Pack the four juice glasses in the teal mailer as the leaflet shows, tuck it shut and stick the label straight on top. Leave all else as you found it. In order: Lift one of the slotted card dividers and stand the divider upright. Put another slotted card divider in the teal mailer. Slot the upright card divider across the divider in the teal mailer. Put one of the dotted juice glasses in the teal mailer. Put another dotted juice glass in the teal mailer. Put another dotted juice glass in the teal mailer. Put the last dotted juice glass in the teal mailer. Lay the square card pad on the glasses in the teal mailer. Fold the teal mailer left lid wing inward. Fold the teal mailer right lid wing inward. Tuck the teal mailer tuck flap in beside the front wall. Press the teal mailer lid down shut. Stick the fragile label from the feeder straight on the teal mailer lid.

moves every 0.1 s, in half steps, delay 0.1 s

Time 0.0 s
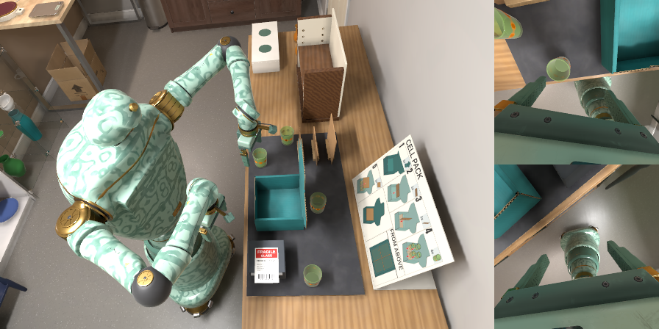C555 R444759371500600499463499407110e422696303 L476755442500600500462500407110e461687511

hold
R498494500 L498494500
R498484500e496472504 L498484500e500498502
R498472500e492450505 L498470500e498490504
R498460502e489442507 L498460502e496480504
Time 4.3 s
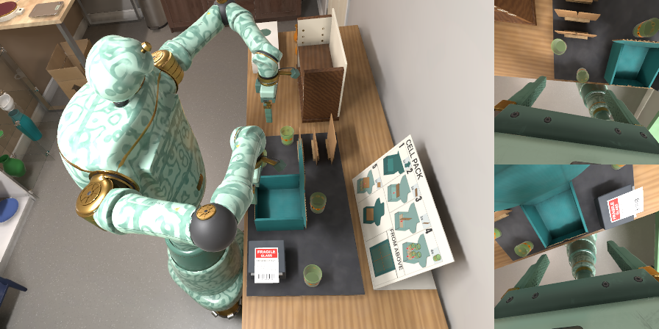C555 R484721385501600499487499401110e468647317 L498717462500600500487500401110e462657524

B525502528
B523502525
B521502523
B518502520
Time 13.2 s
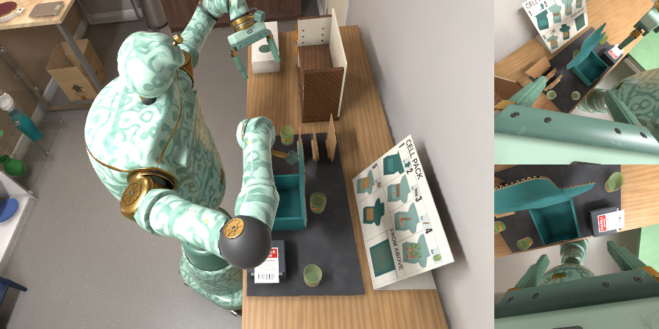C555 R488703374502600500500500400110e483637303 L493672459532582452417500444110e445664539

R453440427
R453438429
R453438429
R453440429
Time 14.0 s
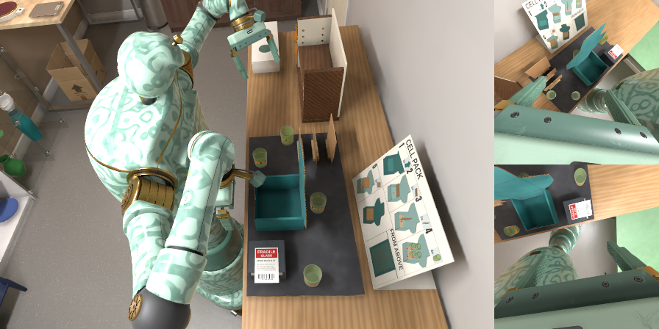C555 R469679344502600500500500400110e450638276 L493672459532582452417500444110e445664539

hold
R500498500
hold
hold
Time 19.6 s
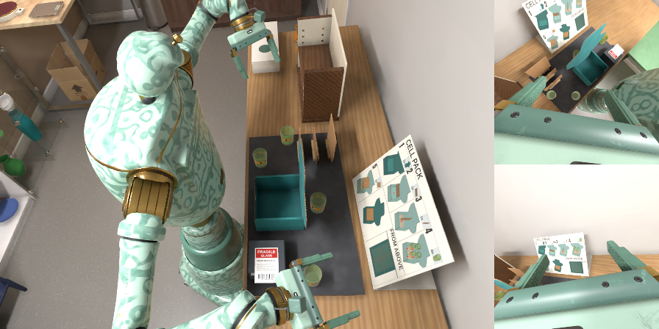C555 R530682300589531535534509406110e415695271 L493672459532582453417500444110e445664540

R448534504482476533500e498488496
R444530504482474529500e498486496
R444524504482474525500e496488496
R446518504482474523500e498486494
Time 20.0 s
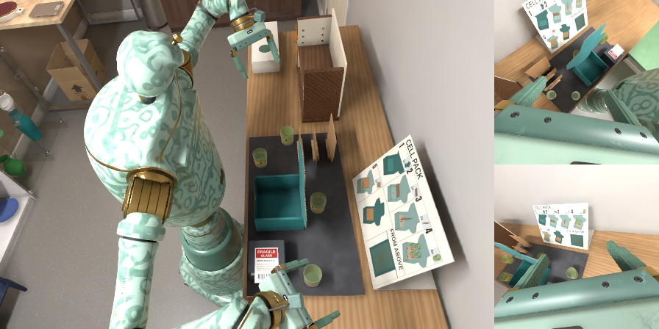C555 R519690301572555542547506412110e414693271 L493672459532582453417500444110e445664540

R448514502485474521500e500486494
R450512501485474517500e498488496
R452508497485474515500e498488496
R456506497485476513500e500490496
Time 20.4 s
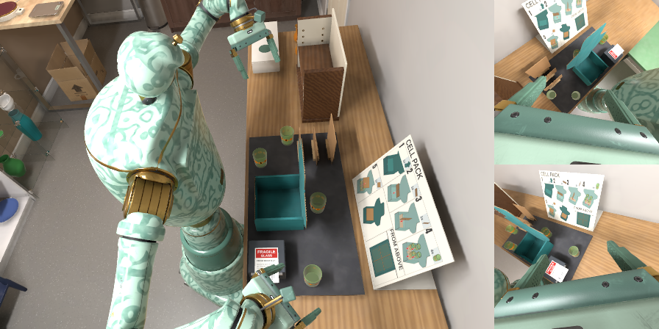C555 R507694301555569547562503422110e413692270 L493672459532582453417500443110e445664540

R460504495487478511500
R466504496489480509500
R470502496491482507500
R474502494492484505500
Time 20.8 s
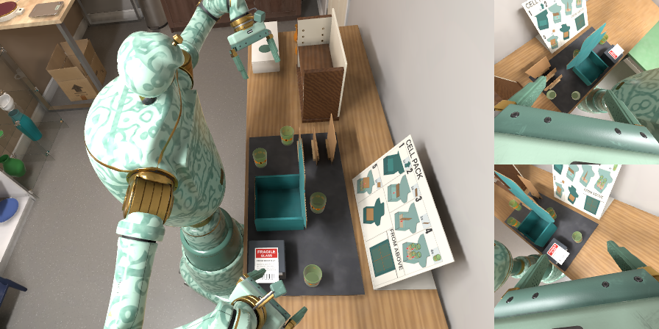C555 R499695300542577548574502432110e413690269 L493672459532582453417500443110e445664539

R478500495492486503500e502498500
R484500497494490504500e504500500
R488500497496492502500
R490500497496494502500
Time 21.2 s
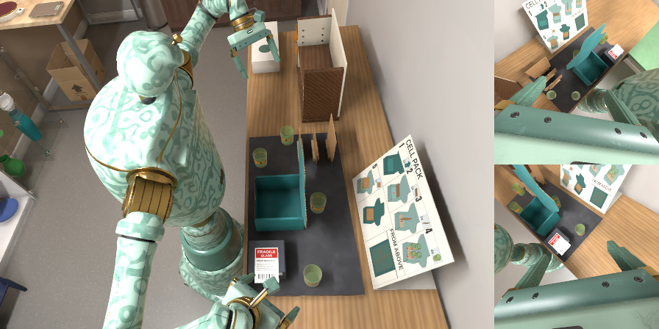C555 R494695299535581547580500440110e413689269 L493672459532582453417500444110e445664540

hold
hold
R502502504500498500460 L502504500502500500460
R511516521504492498460 L516526501504502502460
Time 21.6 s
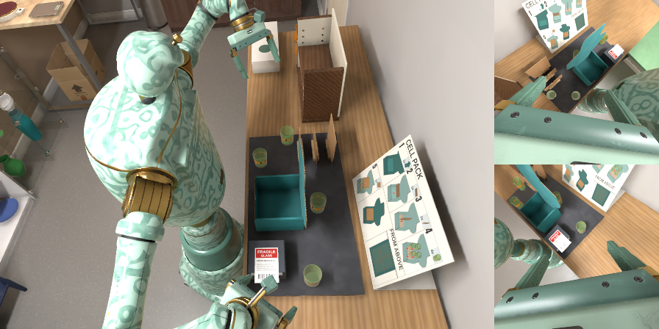C555 R493695298533582547581500442110e413689269 L493672459532582453417500444110e445664540

R523532542508484495460 L530552500508506505460
R534546560511476493460 L544578501514510507460
R539554573513472493462 L554592502518512507460
R539560577513470493500 L556598502517512509483
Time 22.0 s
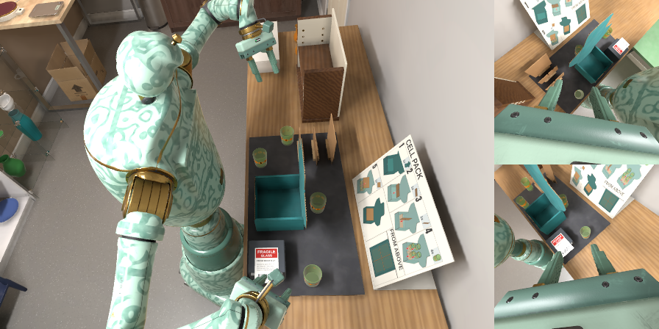C555 R497701306530579554587500451039e416690269 L498682459528586456415500447039e449667538

R535562577511470493500 L556598502516512507500
R531560574509470493500e550494497 L554594504516512507500e544550473
R527558572508470495500e558502502 L550592503518512505500e542550469
R527562570506470496500e565530514 L552594504518514505500
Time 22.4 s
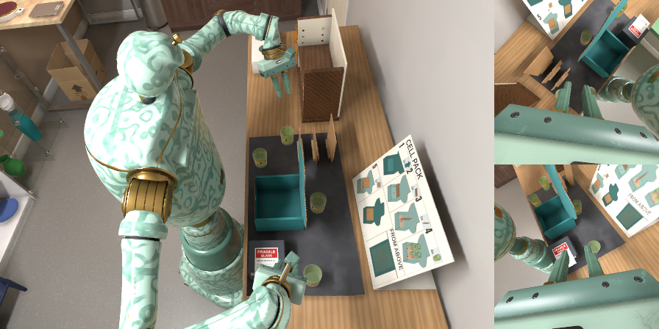C555 R504714322519573565596500472030e425689268 L510703460518592464410500456022e459677533

R525564570504468498500e572564533 L552596506518516505500
R520556563504472500500 L552600506520518505500
R515542551502478500500 L552602506522522503500
R508524531500486500500 L550602507522524501500
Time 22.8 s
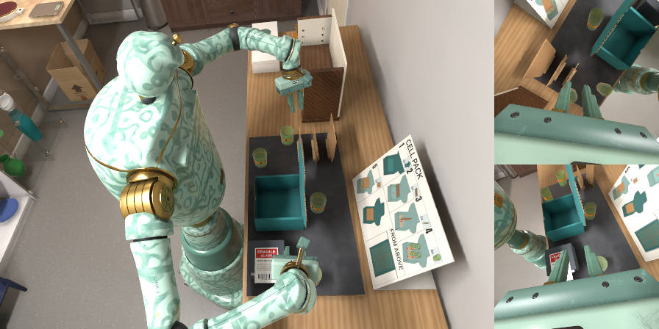C555 R509727336504571571600500494030e439699274 L520724461509596475406500467022e467687526

R501510512 L549598509520524501500
L547598509520526501500
R500500500500500500500 L548598507522528501500
L544588507520524501500
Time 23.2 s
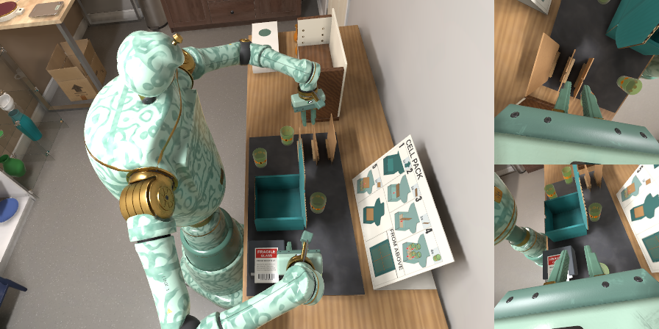C555 R510731340500571571600500500030e443703277 L531745462502599488401501485022e474697515

L536572506516520499500
L522544505510512499500
L510520503
hold
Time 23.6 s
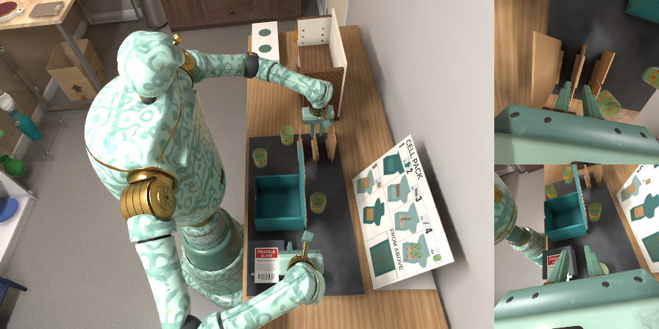C555 R510731340499571571600500500030e443703277 L538761464499600499400499500022e479703506

L500500500500500498500
hold
hold
L496512502
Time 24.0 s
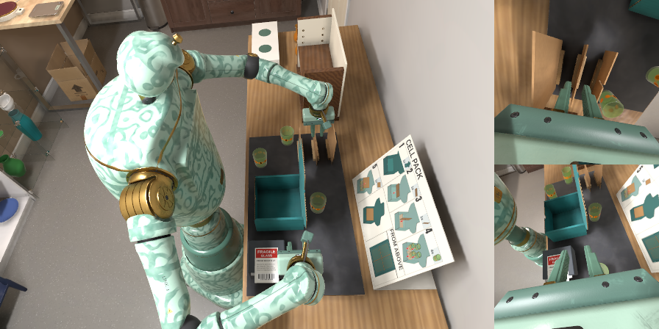C555 R510731340499571571600500500030e443703277 L538762464500600500400500501022e479703505

L492526501500502500500
R498500502 L492538501
L496542500
L500536500
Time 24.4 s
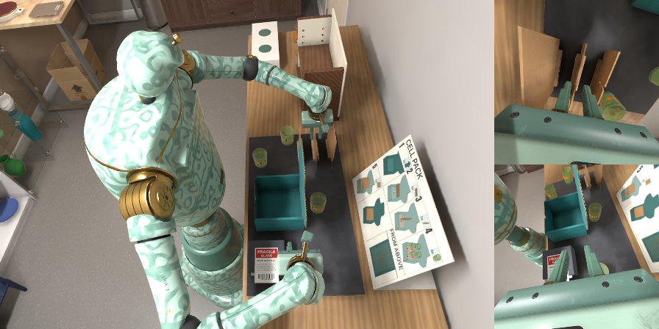C555 R510731340499571571600500500030e443703277 L537767464500600500400500502022e478705505

L504526500
L504514500
hold
L498500500
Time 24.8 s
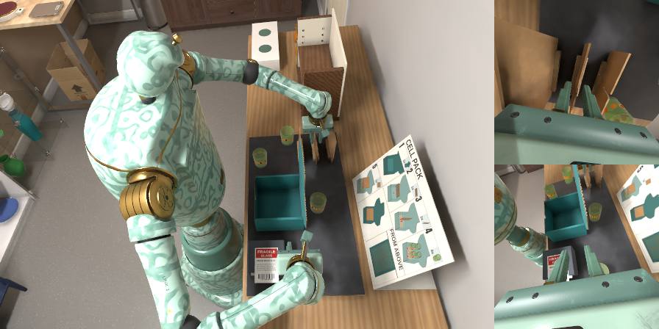C555 R510731340499571571600500500030e443703277 L538773464500600500400500502022e477708503

L498498500500500500478
hold
hold
L500500500
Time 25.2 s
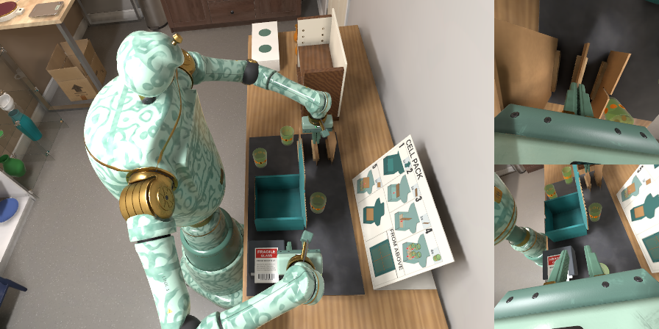C555 R510731340499571571600500500030e443703277 L537773464500600500400500502002e477708503

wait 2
L500498500
L500486500
L500470500
L500462500
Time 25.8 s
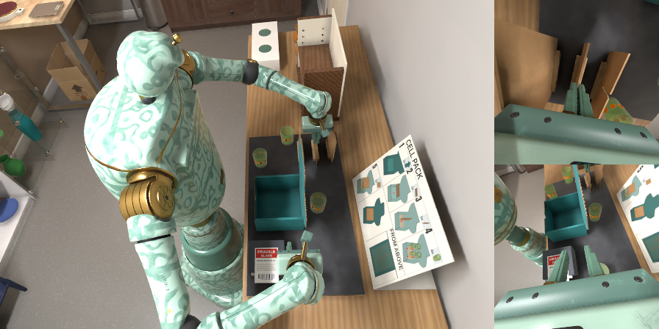C555 R510731340499571571600500500030e443703277 L537772464500600500400500501002e477708503

L500466500
L500480500
L498492502
hold
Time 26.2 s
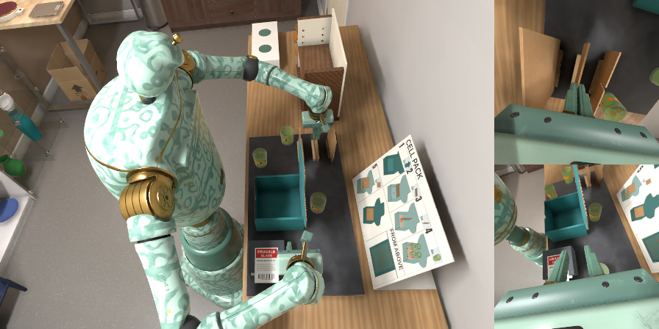C555 R510731340499571571600500500030e443703277 L538765464500600500400500502002e478705505

hold
R494492528510500499500 L497476508496498500500
R488486557520500499500 L493450518492496499500
R482480583526500500500 L476426528484496501500
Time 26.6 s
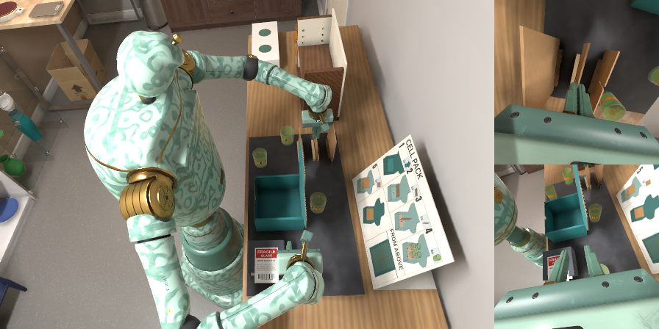C555 R510730342500569573600500500030e443704278 L537764464500600499400500501002e478704506

R480476595530500500500 L458418531476498504500
R477474601534500500500 L432426521470506504500e441474572
R477474599534502498500e493560546 L409442508464514504500e425482573
R477474601534502498500e492564554 L394456493458518503500
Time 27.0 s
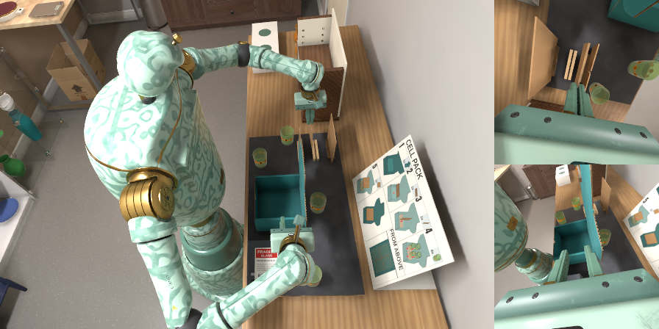C555 R506726361499552585600500501030e442712283 L529748470500599483400500500002e470698519

R477472601534500500500e494562560 L391466481454518503500
R479472601534500500500 L406470462448514504500
R479474597534502498500 L426468445442508504500
R479474597534502498500 L447464428437500506500
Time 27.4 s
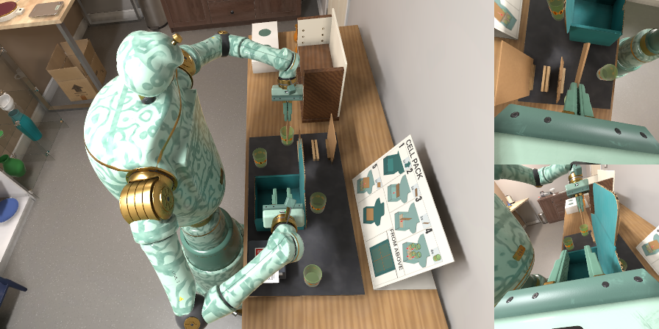C555 R501720382500530596600500500030e441725295 L508740466496588453401501512002e451694532

R480476593532500500500 L465464421439494506500
R481478581528500500500 L473464420439492506500
R486484561522500499500 L475464422439490506500
R492490536514500499500 L477466428444490504500
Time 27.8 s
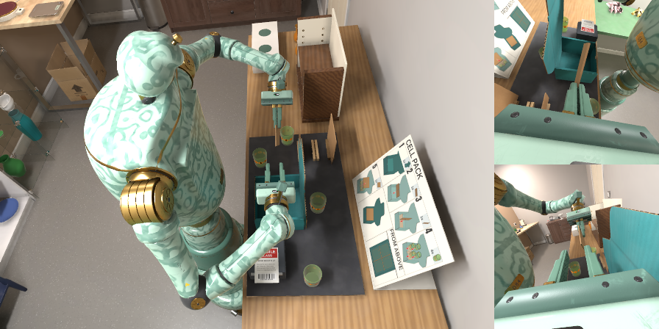C555 R497715402500506600600500500030e438736311 L499733449495560420400502508002e443697533

R495496514 L480470437450492505500
R498500504 L485476451462494503500
L490482467474496502500
L493490482484498503500
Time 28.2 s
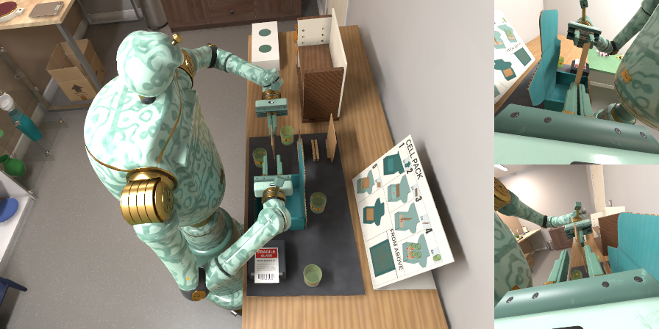C555 R495714407500500600600499500030e437738316 L495726436499528404400501502002e437707530

L497496492492498501500
hold
hold
hold
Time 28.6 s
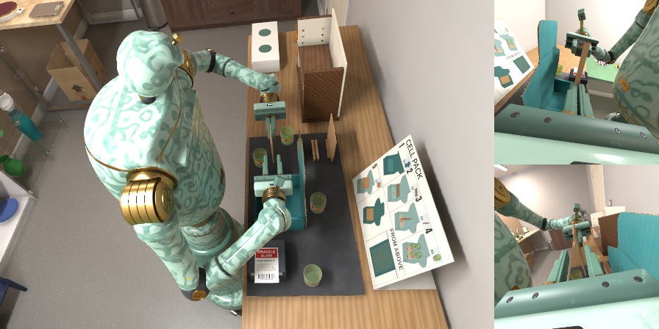C555 R495714407500500600600500500030e437738316 L495725434500521402400500500002e435710528

R499504516
R498508534500502500500e498512532
R499508542e499514538
R499504542
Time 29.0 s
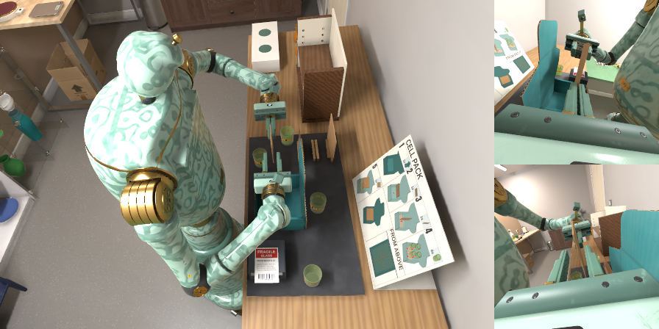C555 R495715411501500600600500499030e437739319 L495725434500521402400500500002e435710528

R499502540
R500500536
R501500522
R499498508
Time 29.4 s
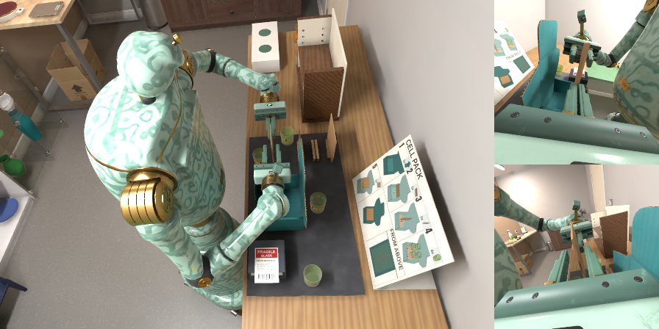C555 R495715420501500600600500499030e438741326 L495725434500521402400500500002e436710528

hold
hold
hold
R500500500500500502470
hold
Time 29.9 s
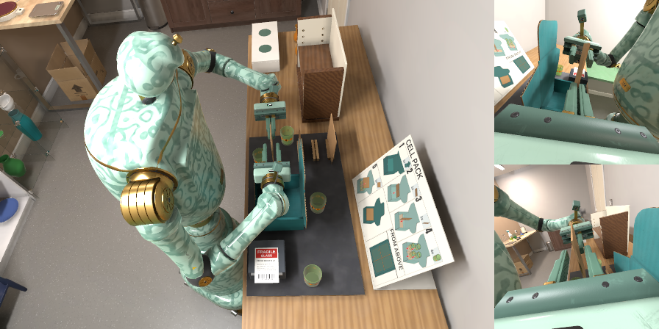C555 R495715420501500600600499499030e439741327 L495725434500521402400500500002e436710528

hold
hold
hold
hold
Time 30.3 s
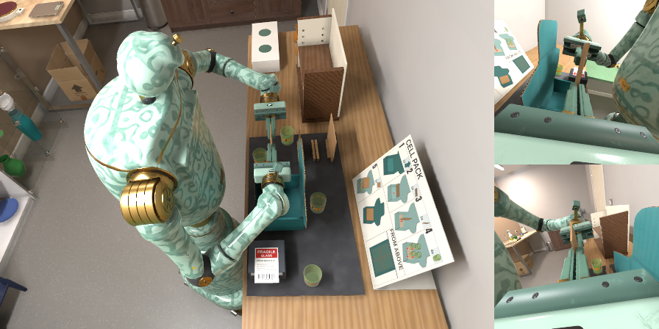C555 R495715420501500600600500499002e439741327 L495725434500521402400500500002e436710528

L500498500500500500522
hold
L498500500
hold
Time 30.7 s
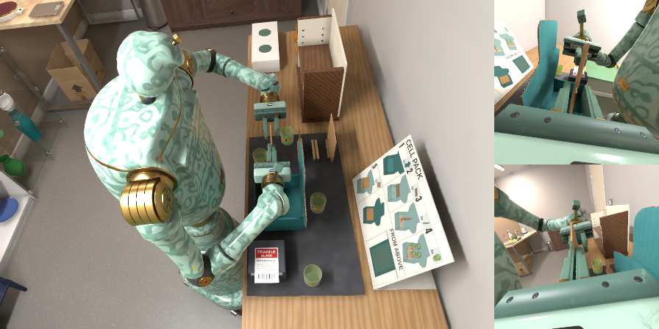C555 R495715420501500600600500499002e439741327 L495725434500521402400500500024e436710528

hold
hold
R499500492498498498500 L501496514
R495500478494494496500 L503494538502500498500
R490502471489488489500 L511502549512500499500
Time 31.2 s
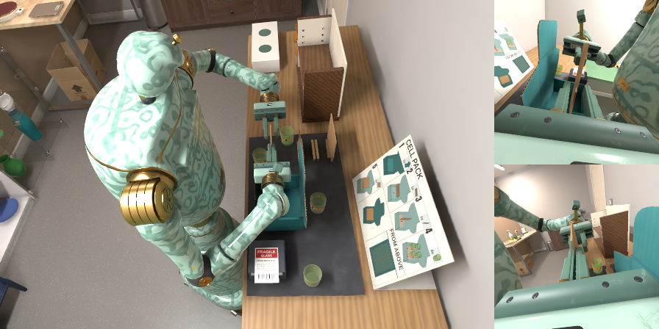C555 R495715419500501600600500500002e439741326 L495725435500521402400500500024e435709529

R484504475481478483500 L525524546528502500500
R480504477473472478500 L539542541544502501492
R480504475470468476500 L549554541556502500500
R478506474468466474500 L553556544560500500500
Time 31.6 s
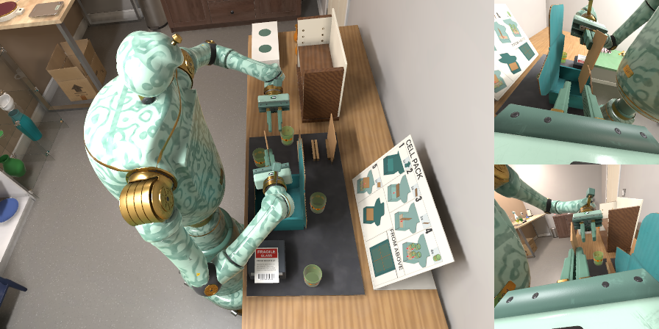C555 R492716414488515598598489514002e447736317 L499729445499539408400500501016e439703532

R476506474468466472500 L553556546560500500500
R476506472466466472500e566454478 L553558550562500500500
R478506470466466474500 L551560550564500498500
R480506471466466474500 L545560551564500498500
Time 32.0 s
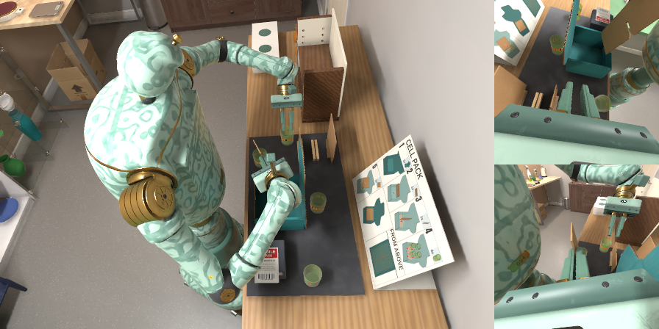C555 R487718408471541586589477540002e461727311 L511742455497574433400498502016e451700529

R480504471466466474500 L538562555564500496500
R480504469468466474500 L532560554560500496500
R482504469468466472500 L525556550554498496500
R484504469466466474500 L517546541544498497500
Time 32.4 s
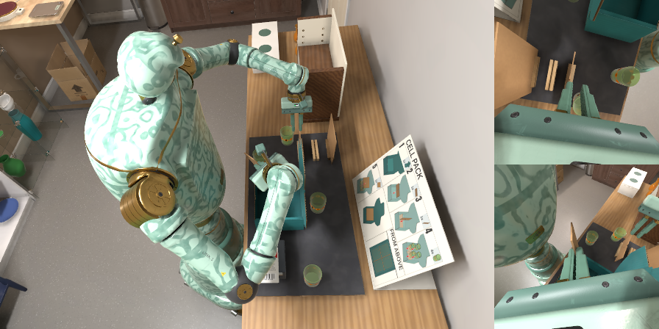C555 R483720402463567565571474566002e474715309 L519755466498596472400499502016e462700524

R484504469466466474500 L512536533536500498500
R484502469468466474500 L507524520524500498500
R484502469468466474500 L501510508512500499500
R488508465468468472500 L498504502
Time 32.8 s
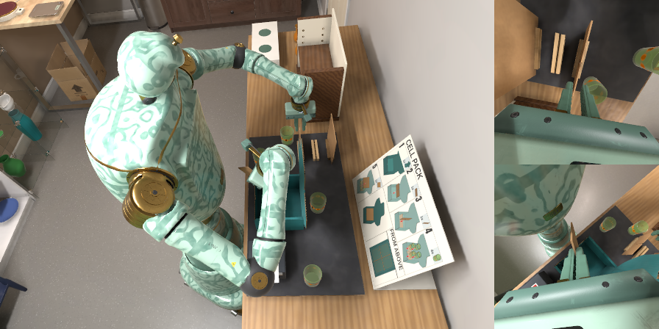C555 R480721395466586537547481586002e484703310 L523763474500600498400500501016e466701520

R493516461468468468500e527458516
R499534456472470464500 L498500500
R507552450479472460500
R514568445483474459500
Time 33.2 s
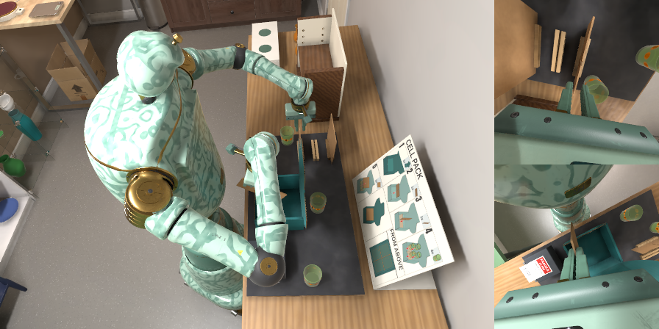C555 R479725387482598511523494597002e490694313 L523763474500600500400500501016e467701519

R518580443487476457500
R518578447493482461500e433574459
R515562457494486468500e426572463
R510542471495490478500e443548476
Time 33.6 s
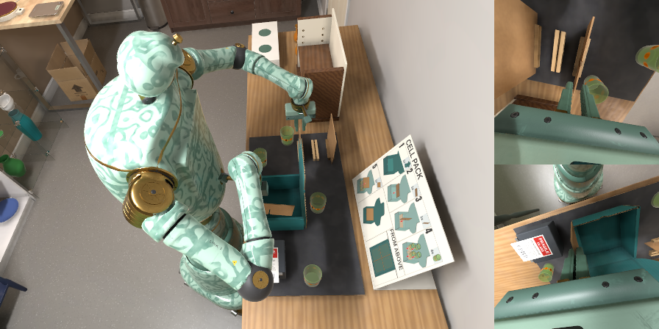C555 R483741376511599501505498600002e480704305 L523763474500600500400500501016e467702519

hold
R500504498
hold
hold
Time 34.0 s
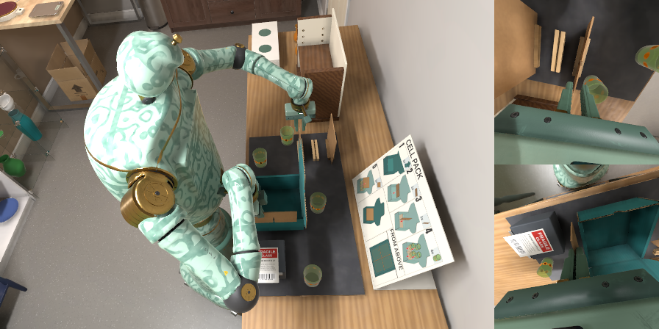C555 R484746372521598500500500600002e473710302 L522763474500600500400500501016e467701519

L498514498
L498528500
L498538500
L500540500
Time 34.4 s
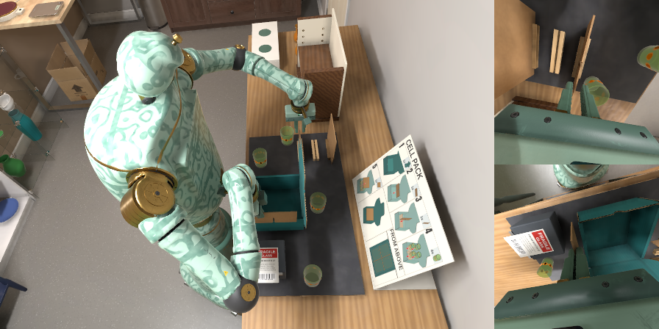C555 R484746372520598500500500600002e473710302 L522766474500600500400500501016e466703519

L498536500
L498528500
L500516500
hold
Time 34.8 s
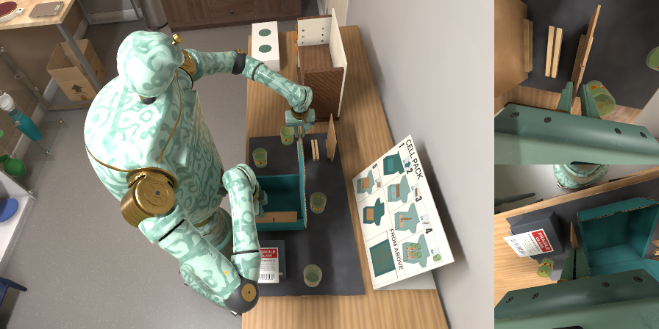C555 R484746372520598500500500600002e473710302 L522774474500600500400500501016e466706517

L500500500
L498498500500500498484
hold
R500500500500500498500
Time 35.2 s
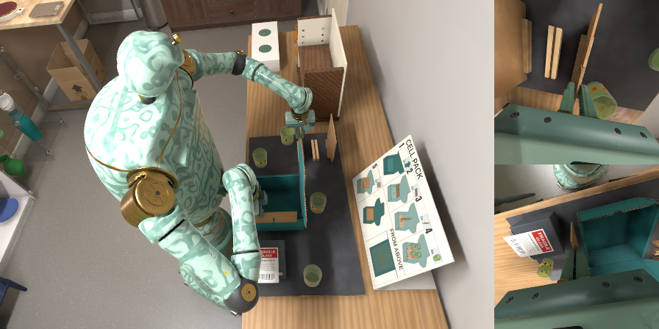C555 R484746372520598500500500600002e473710302 L522775474500600500400500501002e465707517

hold
hold
hold
L500498500
L500486498
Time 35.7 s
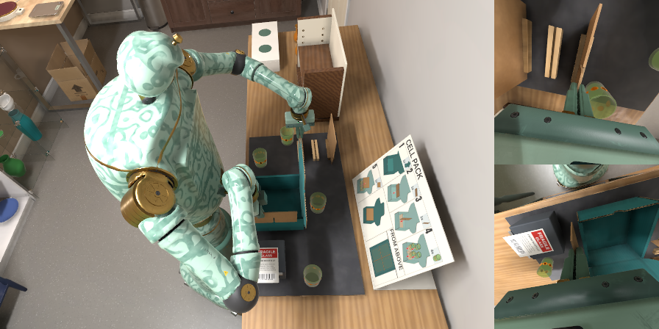C555 R484746372521598500500500600002e473711302 L522774474501600500400501501002e465707517

L500472498
L500464500
L500466500
L498478502
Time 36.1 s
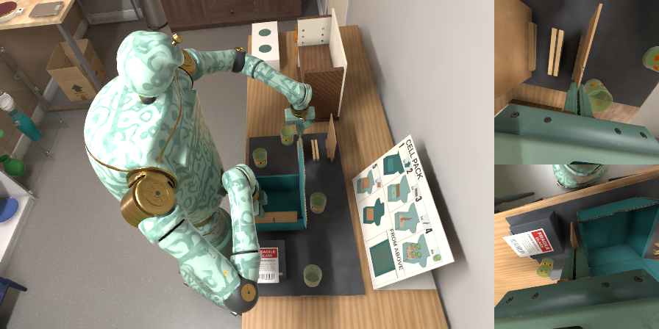C555 R484746372521598500500500600002e473711302 L522769474501600500400501501002e466704518

hold
hold
hold
L506484504500510502500
L507464509500520502500
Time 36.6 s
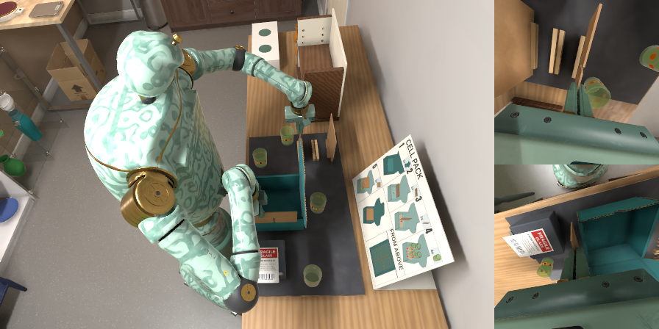C555 R484746372521598500500500600002e473711302 L522767474501600500400501501002e466703519

L496440506498522502500
L476424498496518502500
L445432482494500500500
L418448464492482499500
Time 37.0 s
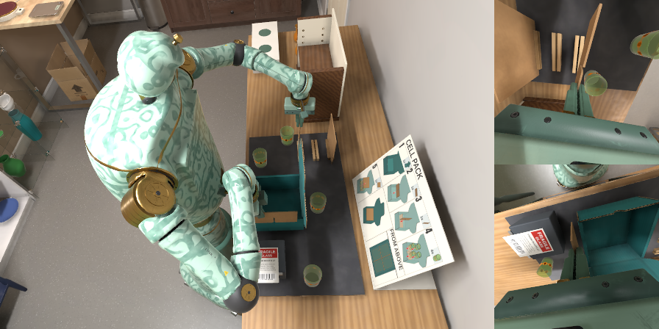C555 R484746372521598500500500600002e473711302 L521756475500600498401500515002e466698522

L409464446492472499500
L414474432492472501500
L432482415496478502500e519514481
L452490403500486502500
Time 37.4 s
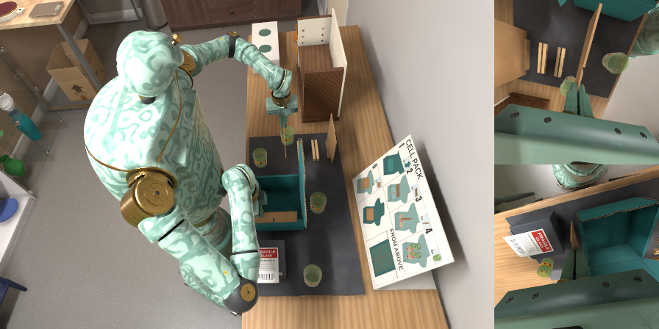C555 R484746372521598500500500600002e473711302 L504747464503600493400503499002e462693527

L471498394502496502500
L485502391504502502500
L493504389504506502500
L495506389504508502500
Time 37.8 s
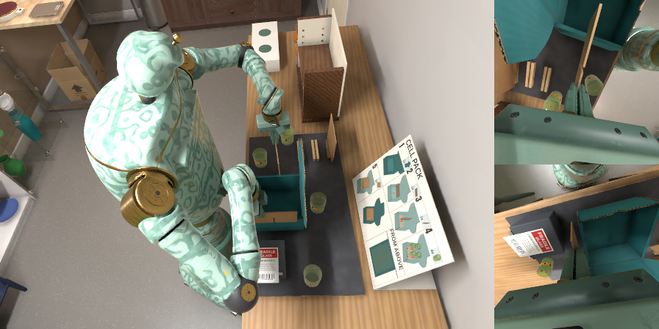C555 R484746372521598500500500600002e473711302 L498746442502600495400502494002e475699514

L495506391504508502500e559514394
L497504394504506502500e547512393
L498504410502506500500e534506408
L497502430502504500500e523502427
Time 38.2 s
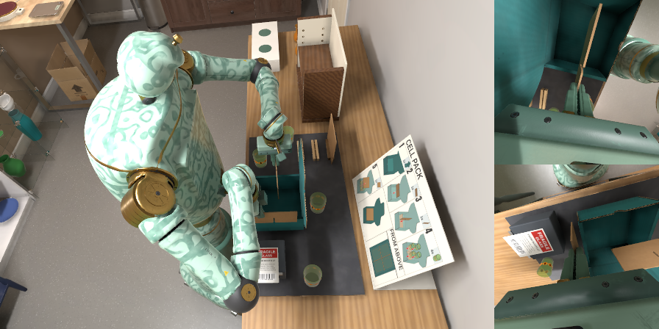C555 R484746372521598500500500600002e473711302 L497747419500600499400500499002e488701491

L497502460
L499500484
L500500496
L500498500500502500500
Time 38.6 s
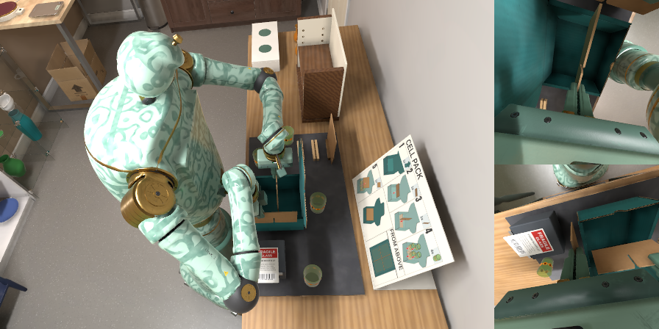C555 R484746372521598500500500600002e473711302 L497748409500600500400500501002e492701481

hold
L498500500
hold
hold
